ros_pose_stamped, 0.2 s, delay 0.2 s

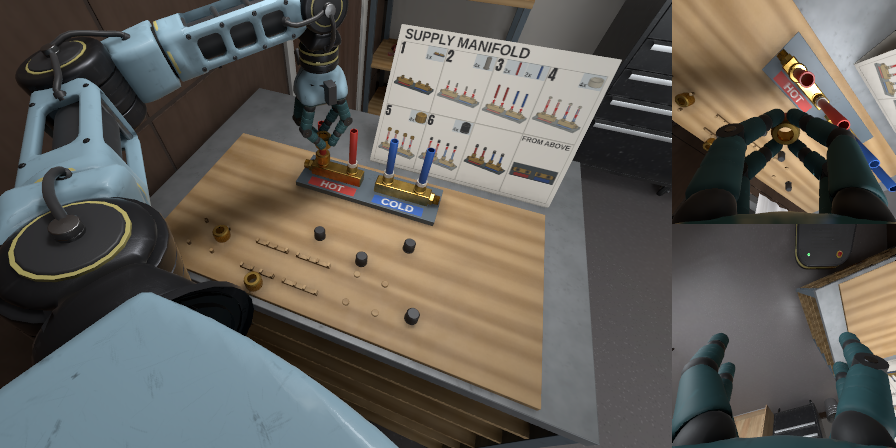R 447 -320 360, 0 0 -100, 0 100 0, 112, tips 19 -66 131, 19 66 131, -19 66 131, -19 -66 131. L 449 415 179, -1 0 -100, 93 -36 0, 1, tips 19 10 130, 19 -7 131, -19 -9 130, -19 12 131. Base. Head 44 53. Camera 107 52 564, 43 42 -80, 69 -72 0
right_pose: {position: {x: 0.4470, y: -0.3198, z: 0.3603}, orientation: {x: 0.000, y: -1.000, z: 0.001, w: 0.001}}
right_gripper: {position: 0.1117}
right_thumb: {thumb_x: 0.0186, thumb_y: -0.0659, thumb_z: 0.1311}
right_index: {index_x: 0.0186, index_y: 0.0658, index_z: 0.1312}
right_middle: {middle_x: -0.0186, middle_y: 0.0658, middle_z: 0.1312}
right_ring: {ring_x: -0.0186, ring_y: -0.0658, ring_z: 0.1312}
left_pose: {position: {x: 0.4488, y: 0.4154, z: 0.1789}, orientation: {x: -0.824, y: -0.567, z: 0.003, w: 0.001}}
left_gripper: {position: 0.0011}
left_thumb: {thumb_x: 0.0192, thumb_y: 0.0101, thumb_z: 0.1301}
left_index: {index_x: 0.0186, index_y: -0.0073, index_z: 0.1308}
left_middle: {middle_x: -0.0186, middle_y: -0.0088, middle_z: 0.1303}
left_ring: {ring_x: -0.0186, ring_y: 0.0118, ring_z: 0.1308}
base: {forward: 0.0000, left: 0.0000, turn_left: 0.000}
head: {pan: 0.763, tilt: 0.922}

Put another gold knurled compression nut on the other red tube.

right_pose: {position: {x: 0.4469, y: -0.3198, z: 0.3601}, orientation: {x: 0.000, y: -1.000, z: 0.000, w: 0.001}}
right_thumb: {thumb_x: 0.0186, thumb_y: -0.0658, thumb_z: 0.1312}
right_index: {index_x: 0.0186, index_y: 0.0657, index_z: 0.1312}
right_middle: {middle_x: -0.0186, middle_y: 0.0657, middle_z: 0.1312}
right_ring: {ring_x: -0.0186, ring_y: -0.0657, ring_z: 0.1312}
left_pose: {position: {x: 0.4881, y: 0.3918, z: 0.2063}, orientation: {x: -0.710, y: -0.704, z: 0.000, w: 0.001}}
left_gripper: {position: 0.0000}
left_thumb: {thumb_x: 0.0189, thumb_y: 0.0027, thumb_z: 0.1272}
left_index: {index_x: 0.0186, index_y: 0.0072, index_z: 0.1239}
left_middle: {middle_x: -0.0176, middle_y: 0.0031, middle_z: 0.1245}
left_ring: {ring_x: -0.0176, ring_y: -0.0030, ring_z: 0.1239}
base: {forward: 0.0001, left: -0.0002, turn_left: 0.000}
